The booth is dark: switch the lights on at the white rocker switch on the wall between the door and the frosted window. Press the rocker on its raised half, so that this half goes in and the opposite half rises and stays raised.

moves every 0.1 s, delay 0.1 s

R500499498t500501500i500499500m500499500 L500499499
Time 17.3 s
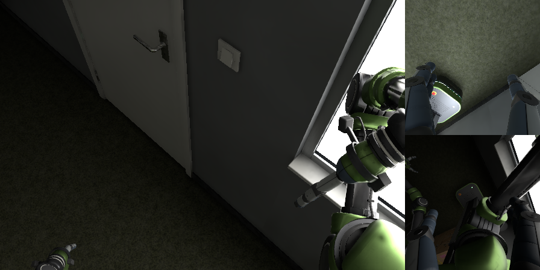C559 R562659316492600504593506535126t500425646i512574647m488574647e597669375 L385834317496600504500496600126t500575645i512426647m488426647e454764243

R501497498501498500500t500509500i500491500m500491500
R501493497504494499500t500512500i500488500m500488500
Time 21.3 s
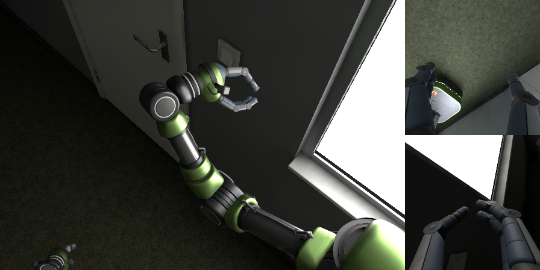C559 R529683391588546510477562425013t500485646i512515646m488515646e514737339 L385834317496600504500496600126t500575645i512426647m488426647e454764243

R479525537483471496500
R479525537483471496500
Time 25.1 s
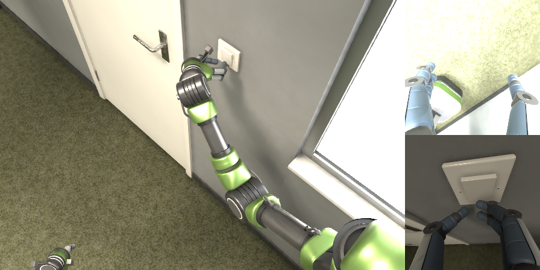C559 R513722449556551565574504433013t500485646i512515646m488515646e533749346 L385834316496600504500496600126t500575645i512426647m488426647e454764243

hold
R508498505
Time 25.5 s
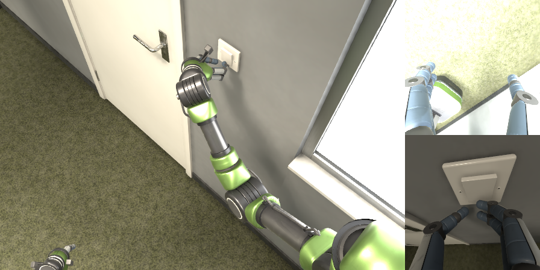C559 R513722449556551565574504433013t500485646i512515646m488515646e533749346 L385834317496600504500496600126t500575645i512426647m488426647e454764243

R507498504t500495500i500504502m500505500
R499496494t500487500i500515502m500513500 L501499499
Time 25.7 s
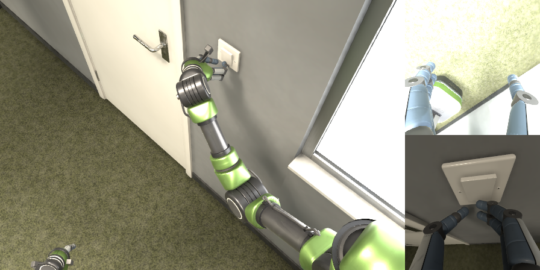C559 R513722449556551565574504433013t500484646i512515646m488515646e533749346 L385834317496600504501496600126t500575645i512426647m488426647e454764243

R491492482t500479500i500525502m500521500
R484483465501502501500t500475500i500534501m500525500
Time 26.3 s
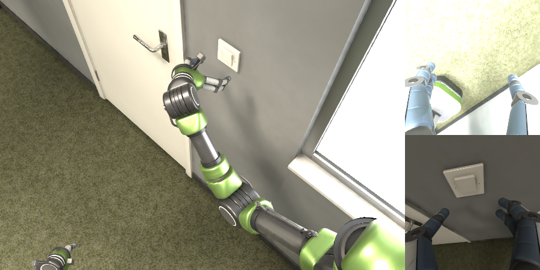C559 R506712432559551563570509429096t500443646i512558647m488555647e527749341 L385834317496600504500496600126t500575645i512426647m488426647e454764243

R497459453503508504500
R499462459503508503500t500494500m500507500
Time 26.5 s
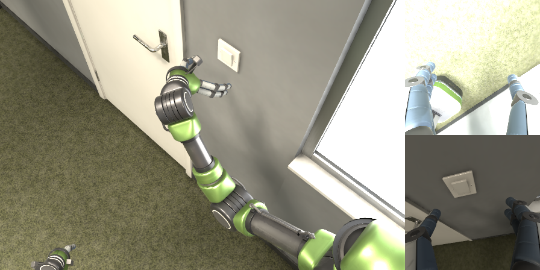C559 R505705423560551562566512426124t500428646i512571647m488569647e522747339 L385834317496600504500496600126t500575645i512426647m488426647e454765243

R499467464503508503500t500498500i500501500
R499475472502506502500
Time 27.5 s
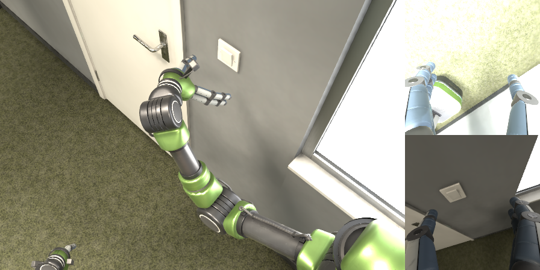C559 R504692409564550557558517420126t500425646i512574646m488574647e513741335 L385834317496600504500496600126t500575645i512426647m488426647e454764243

hold
hold
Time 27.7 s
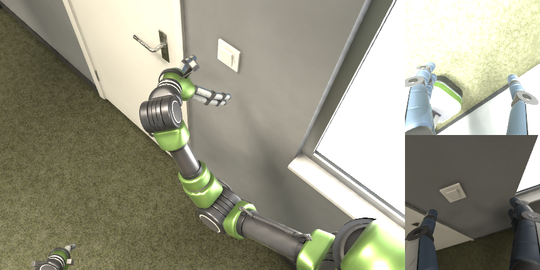C559 R504692409564550557558517420126t500425646i512574646m488574647e513741335 L385834317496600504500496600126t500575645i512426647m488426647e454764243

hold
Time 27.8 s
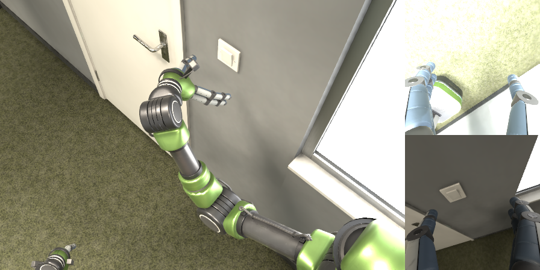C559 R504692409564550557558517420126t500425646i512574646m488574647e513741335 L385834317496600504500496600126t500575645i512426647m488426647e454764243

hold
hold
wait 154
done
